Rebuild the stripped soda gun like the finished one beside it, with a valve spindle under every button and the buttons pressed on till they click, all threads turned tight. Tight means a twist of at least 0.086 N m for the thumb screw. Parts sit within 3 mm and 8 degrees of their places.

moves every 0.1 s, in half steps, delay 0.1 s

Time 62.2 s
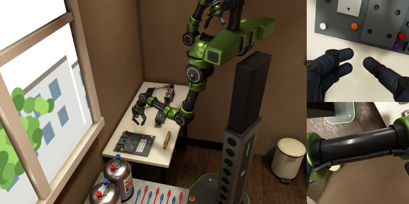C535 R594660677500600500429500571126t500425646i512574647m488574647e561686707 L458826639506600494401507513013t500516646i512486647m488486647e538769584

L417536401
L420536405
L426536412
L435534424
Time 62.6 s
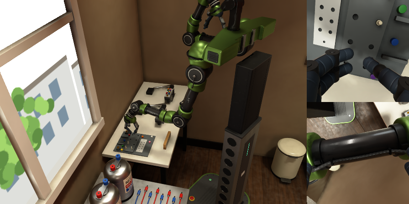C535 R594660677500600500429500571126t500425646i512574647m488574647e561686707 L444832623507600494401507513013t500516646i512486647m488486647e534768582

L453534446
L473534466
L488524485
hold
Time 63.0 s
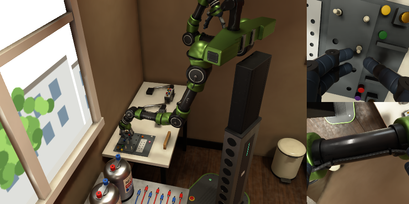C535 R594660677500600500429500571126t500425646i512574647m488574647e561686707 L436838614506600494401507513013t500516646i512486647m488486647e529767581

L501504498
hold
hold
hold
hold
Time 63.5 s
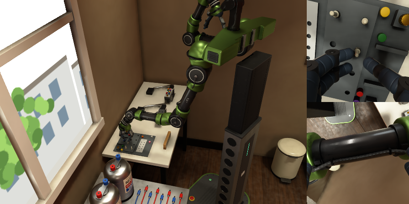C535 R594660677500600500429500571126t500425646i512574647m488574647e561686707 L436839614506600493401507513013t500516646i512486647m488486647e528767581

hold
L502498501
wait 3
L504508499
L504516499
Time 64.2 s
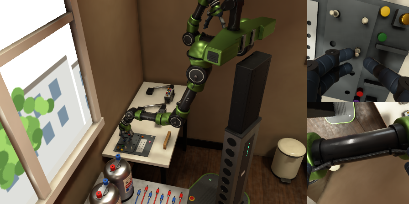C535 R594660677500600500429500571126t500425646i512574647m488574647e561686707 L436839614506600493401507513013t500516646i512486647m488486647e528767581

L504522499
L502522501
hold
hold
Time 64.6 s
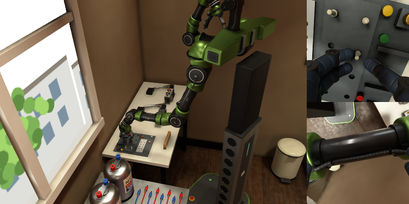C535 R594660677500600500429500571126t500425646i512574647m488574647e561686707 L436842614506600493401507513013t500516646i512486647m488486647e528767581

L502500500
Lt500495500i500504500m500504500
Lt500494500i500505500m500505500
Lt500494500i500505500m500505500
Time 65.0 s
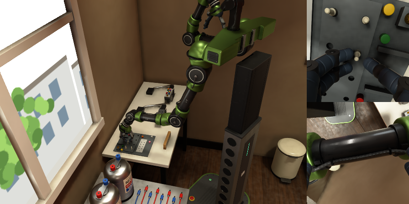C535 R594660677500600500429500571126t500425646i512574647m488574647e561686707 L436843614506600493401507513012t500515646i512486647m488486647e527766581

Lt500494500i500505500m500505500
Lt500494500i500505500m500505500
Li500505500m500505500
Lt500497498i500503498m500501499
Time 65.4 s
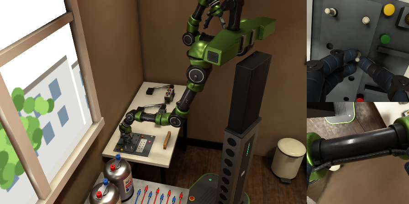C535 R594660677500600500429500571126t500425646i512574647m488574647e561686707 L436843614506600493401507513000t500508646i512491647m488492647e527766581

Lt500495497i500505497m500502498
L502496500t500494496i500506496m500502498
L502484500t500493497i500508497m500504499
L505466503m500503499
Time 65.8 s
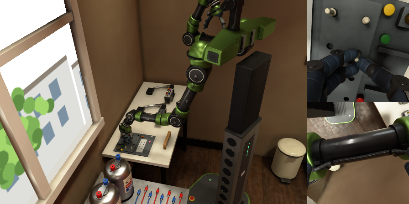C535 R594660677500600500429500571126t500425646i512574647m488574647e561686707 L436843614506600493401507513000t500506645i512491647m488495645e527766581

L518452514500504500500t500495498
L535444530500508500500
L557440554500512500500
L574436572500514500500
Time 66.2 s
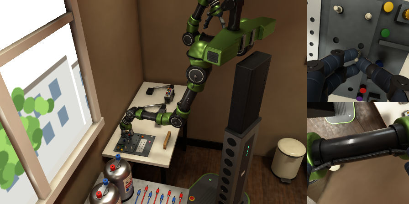C535 R594660677500600500429500571126t500425646i512574647m488574647e561686706 L438837616506600493401507515000t500506645i512491647m488496645e530767580

L585434583500516500500
L591430588500518500500
L593430590502518500500
L594432592501518498500
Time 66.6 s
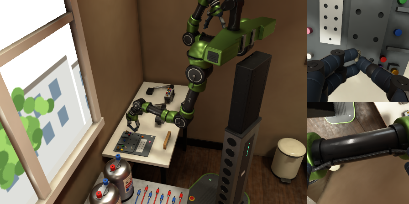C535 R594660677500600500429500571126t500425646i512574647m488574647e561686706 L451826629505600493403506524000t500506645i512491647m488496645e537769581

L596444591500518498500
L598458595500518498500
L601478598500518500500
L602494602502518500500
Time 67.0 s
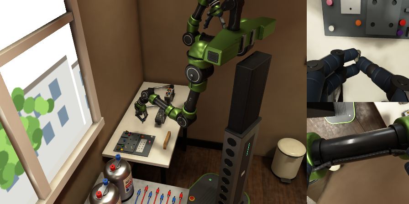C535 R594660677500600500429500571126t500425646i512574647m488574647e561686706 L466817645504600492406507534000t500506645i512491647m488496645e541769582

L602506602502518500500
L604510601500520498500
L604512599500518498500
L601512598500518498500
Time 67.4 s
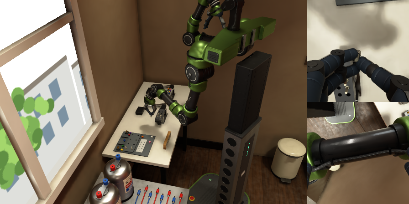C535 R594660677500600500429500571126t500425646i512574647m488574647e561686706 L480817660503600492410506542000t500506645i512491647m488496645e544769587

L591512588502516500500
L576516571502514500500
L554524548502510500500
L531532525
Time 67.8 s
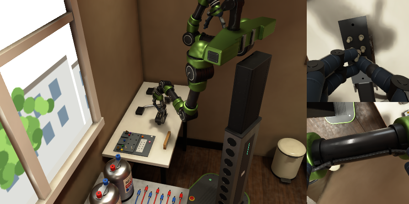C535 R595661677500600500429500571126t500425646i512574647m488574647e561686706 L497819678502600491415507552000t500506645i512491647m488496645e545768594

L513526511
L505514503502502500500
hold
hold
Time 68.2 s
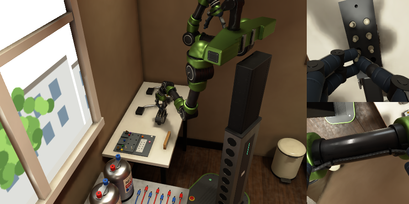C535 R595660677500600500429500571126t500425646i512574647m488574647e561686706 L501824681503600491416507554000t500506645i512491647m488496645e545767595

Li500509496
hold
hold
hold
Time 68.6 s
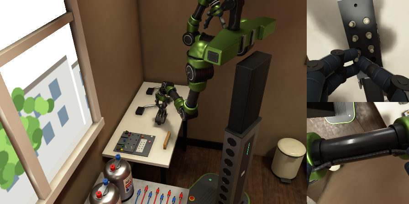C535 R595660677500600500429500571126t500425646i512574647m488574647e561686707 L501824681503600492416507555000t500506645i512492647m488496645e545767595

L499500496
hold
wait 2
L501502498
L501504498
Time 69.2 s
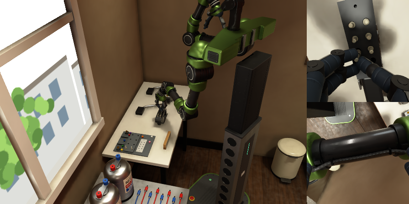C535 R595660677500600500429500571126t500425646i512574647m488574647e561686707 L501824681503600492416507555000t500506645i512492647m488496645e545767595

L503508495
L501508498
L501510498
L501508498
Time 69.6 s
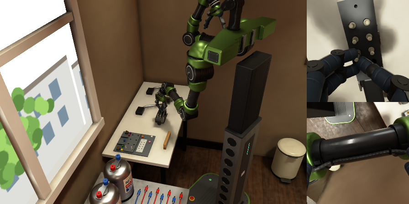C535 R595660677500600500429500571126t500425646i512574647m488574647e561686707 L501825681503600492416507554000t500506645i512492647m488496645e546767595

L501506498
hold
hold
hold
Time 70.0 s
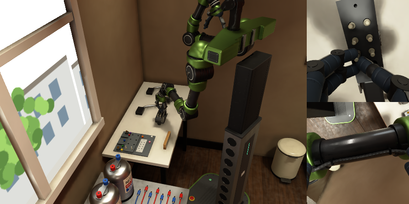C535 R595660677500600500429500571126t500425646i512574647m488574647e561686707 L501826681503600492416507555000t500506645i512492647m488496645e546767595

L501508498
L501518498t500497499i500507497
L501518498t500499500i500502499m500501500
Lt500501500i500499500m500499500
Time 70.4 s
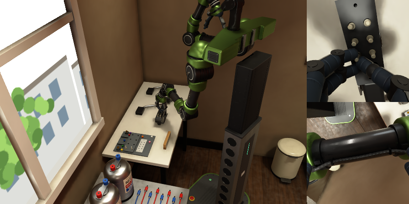C535 R595660677500600500429500571126t500425646i512574647m488574647e561686707 L501828681503600492416507555000t500506645i512492647m488496645e546767595

Lt500502500i500498500m500497500
Lt500503500i500497500m500496500
Lt500504500i500496500m500495500
Lt500507500i500494500m500493501
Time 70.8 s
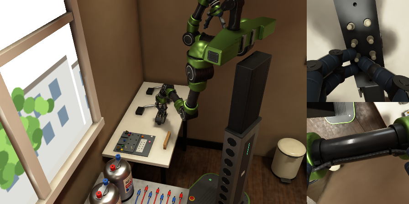C535 R595660677500600500429500571126t500425646i512574647m488574647e561686707 L501829681503600492416507555001t500509646i512489647m488493645e546767595

Li500497500m500494501
Lt500505500m500495501
Lt500503500
L500496498
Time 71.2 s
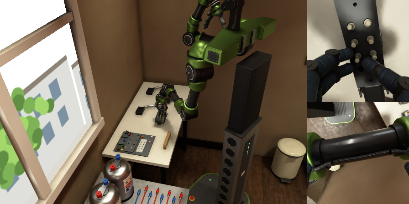C535 R595660677500600500429500571126t500425646i512574647m488574647e561686707 L501829681503600492416507555012t500515645i512485647m488487646e546767595

L499482496t500502500
L496466493500498500500t500501500
L483460475500494500500t500499500
L467464453500492500500
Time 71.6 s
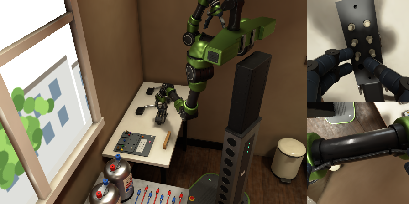C535 R595661677500600500429500571126t500425646i512574647m488574647e561686707 L501826680503600492416507554014t500517645i512485647m488486646e546767594

L448476425500488500500
L434486401500486500500
L424494389500484500500
L418498383500482500500
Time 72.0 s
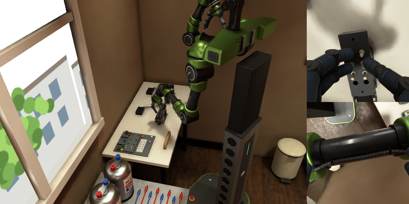C535 R595661677500600500429500571126t500425646i512574647m488574647e561686707 L492822668503600492413507548013t500516645i512485647m488486646e546769588

L416500381498482500500
L418502381498482500500
L418506383498482500500
L418510383500482500500
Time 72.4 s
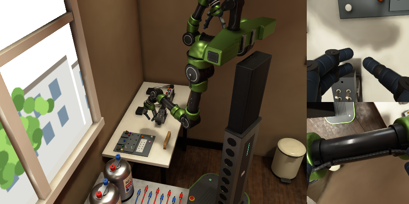C535 R594660677500600500429500571126t500425646i512574647m488574647e561686707 L478823649505600492408507539013t500515645i512485647m488486646e547771580

L418516383500482502500
L418520383500482502500
L418526383499482502500
L419530384498484500500
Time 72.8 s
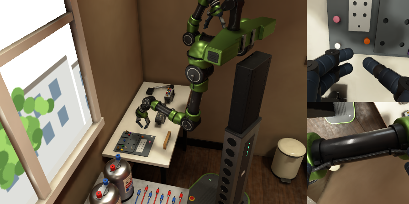C535 R594660677500600500429500571126t500425646i512574647m488574647e561686707 L465825629505600494405507529013t500515645i512485647m488486646e547771575

L421534384498484500500
L422536388498482500500
L428536395499484502500
L437536407500484502500
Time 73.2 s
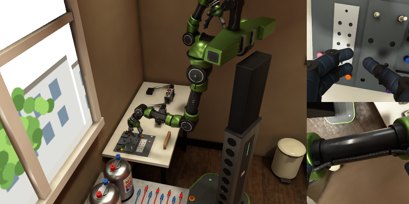C535 R594660677500600500429500571126t500425646i512574647m488574647e561686707 L451831610506600493402508520013t500515645i512485647m488486646e544771574

L456536431500488502500
L472536456
L488528478498496500500
hold
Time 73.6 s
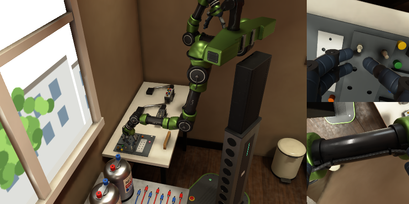C535 R594660677500600500429500571126t500425646i512574647m488574647e561686707 L444837600507600494401507514013t500515645i512485647m488486646e540770573

hold
hold
hold
hold
hold
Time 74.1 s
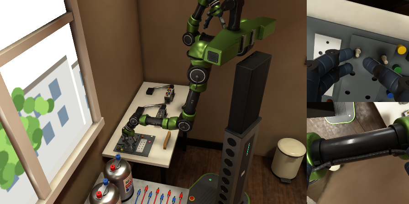C535 R594660677500600500429500571126t500425646i512574647m488574647e561686707 L443839599506600493401507513013t500515645i512485647m488486646e539770574

hold
L502498501
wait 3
L502508500
L502516500
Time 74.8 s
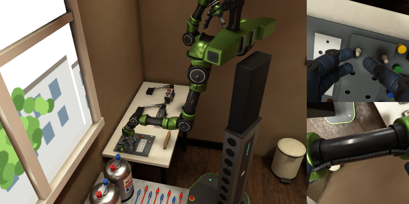C535 R594660677500600500429500571126t500425646i512574647m488574647e561686707 L443839599506600493401507513013t500515645i512485647m488486646e539770574

L501522498
L501522498
L501516498
L502508500
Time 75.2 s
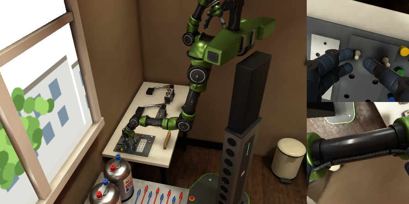C535 R594660677500600500429500571126t500425646i512574647m488574647e561686707 L443842599507600493401507513013t500515645i512485647m488486646e539770574

hold
Lt500496500i500505500m500503500
Lm500504500
Lt500495500i500506500m500504500
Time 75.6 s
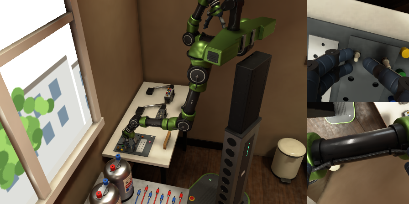C535 R594660677500600500429500571126t500425646i512574647m488574647e561686707 L443843599506600493401507513011t500515645i512486647m488487646e538770574

Lt500495500i500506500m500504500
Lt500495500i500506500m500504500
Lt500495500m500504500
Lt500501500i500501499m500505500
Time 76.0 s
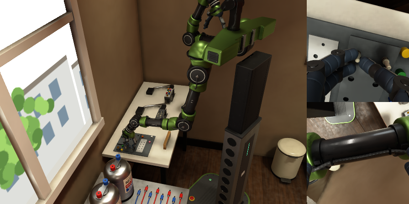C535 R594660677500600500429500571126t500425646i512574647m488574647e561686707 L443843599506600493401507513000t500509646i512492647m488491646e538770574

Lt500498499i500504498m500501500
Lt500495497i500507497m500502498
Lt500492496m500502498
L502496500t500493497i500507497m500503498
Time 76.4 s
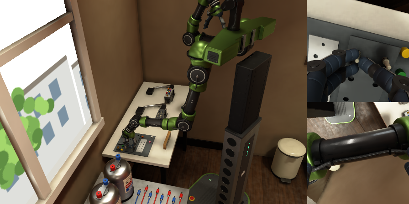C535 R594660677500600500429500571126t500425646i512574647m488574647e561686707 L443843599506600493401507513000t500508645i512493647m488495646e538770574

L502482500
L505468503
L512456515t500496499i500506498m500501500
L523452535t500498500i500504499m500499501
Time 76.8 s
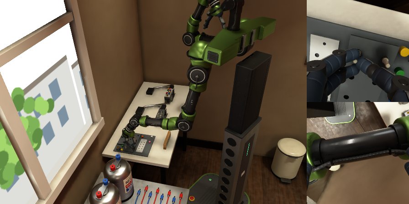C535 R594660677500600500429500571126t500425646i512574647m488574647e561686707 L443841599506600493401507513000t500506644i512494647m488496645e539770574

L538448560t500499500
L554448583
L565448599t500498499i500503499m500501500
L568448606t500497499i500504499
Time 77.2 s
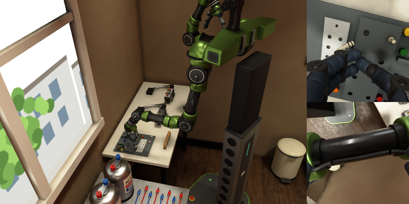C535 R594660677500600500429500571126t500425646i512574647m488574647e561686706 L448833608506600493401507513000t500506645i512496647m488495646e542770574

L569448610t500496498i500504498m500502499
L569450610t500496498i500504498m500503499
L572454612t500495498i500505498
L572460614t500498500i500503499m500501500
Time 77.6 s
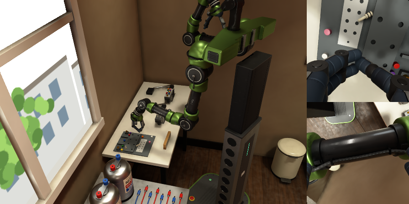C535 R594660677500600500429500571126t500425646i512574647m488574647e561686706 L459825626506600493401507513000t500505644i512497646m488495646e544771577

L573468616t500499500i500502499m500499500
L575476617i500502499m500501500
L575484617t500498499m500501500
L575490617502502500500
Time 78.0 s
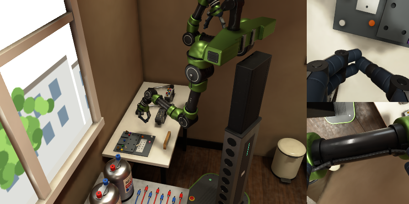C535 R594660677500600500429500571126t500425646i512574647m488574647e561686706 L471820645506600493401507513000t500505645i512496646m488495646e543770582

L575494617
L576496619
L576498619
L573498616500500500500
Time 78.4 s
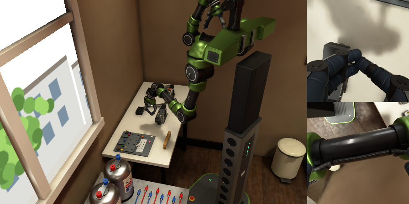C535 R594660677500600500429500571126t500425646i512574647m488574647e561686706 L483819665506600494401507514000t500505645i512496646m488495646e542768592

L566504603
L555510587
L540524560
L525532535
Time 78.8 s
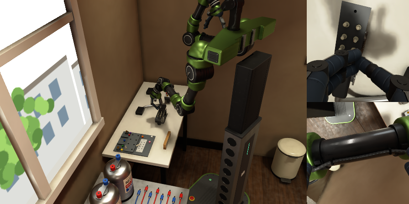C535 R595661677500600500429500571126t500425646i512574647m488574647e561686706 L493819681506600493401507514000t500505645i512496646m488495646e541763604

L512526514
hold
L502504500
hold
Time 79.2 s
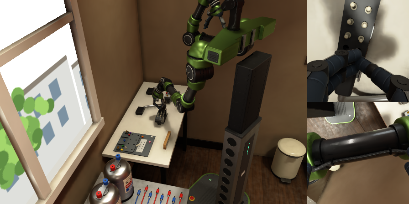C535 R595661677500600500429500571126t500425646i512574647m488574647e561686706 L497824688506600493401507514000t500505645i512496646m488495646e541762608

hold
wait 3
L499498496
hold
hold
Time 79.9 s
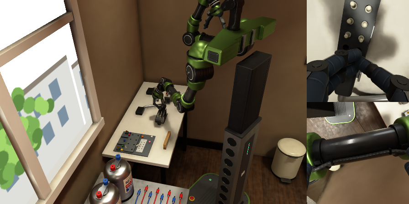C535 R595661677500600500429500571126t500425646i512574647m488574647e561686707 L497824688506600493401507514000t500505645i512496646m488495646e541762608

hold
L500488494
L498476490502498500500t500501500i500500499m500499500
L494476483504490499500t500505500i500495500m500496500
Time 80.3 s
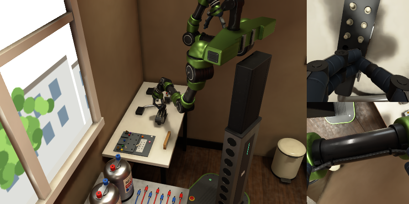C535 R595661677500600500429500571126t500425646i512574647m488574647e561686706 L496823688506600493401507514000t500505645i512496646m488495646e541762608

L489484474506480499500t500508501i500492500m500493500
L484492463509468496500
L480496454511462495500
L476498448514456497500
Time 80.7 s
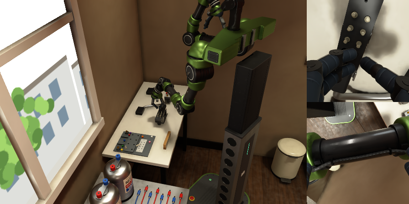C535 R595661677500600500429500571126t500425646i512574647m488574647e561686707 L494821684508600498400508502006t500512646i512489646m488489646e541763605

L476498446514454497500
L476498446516454498500
L476498446516454498500
L477500444516454500500
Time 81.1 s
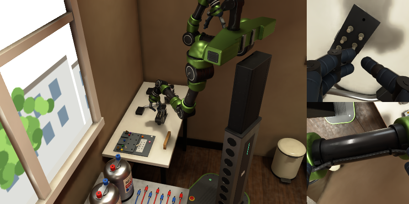C535 R594660677500600500429500571126t500425646i512574647m488574647e561686707 L490820675509599509403511477008t500513646i512488646m488488646e541766598

L477498444515452500500
L478500446515452500500
L476500446515452502500
L476500446515454502500
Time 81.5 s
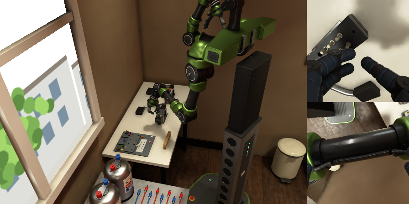C535 R595660677500600500429500571126t500425646i512574647m488574647e561686707 L486820667505598520413514453008t500513646i512488646m488488646e543768590

L478500446514454505500
L478500446514454505500
L478502448514454507500
L480504445514452507500
